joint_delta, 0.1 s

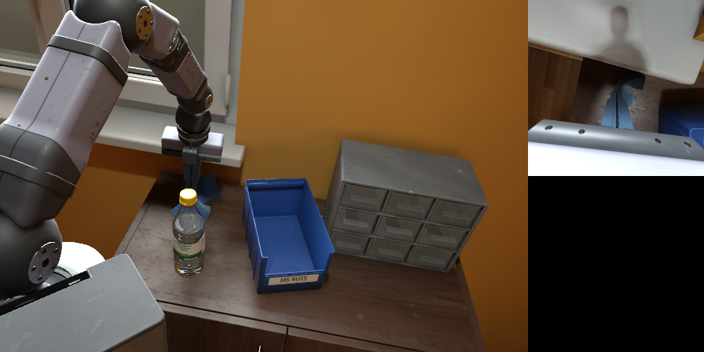R joints 56 45 96 10 33 -25, 354 -387 72, 14 -5 -99, -62 -79 -5, 2. Torso joints 852. Camera -328 -14 738, 59 -52 -62, -59 -80 10

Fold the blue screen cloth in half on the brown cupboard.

R446514505437483641498
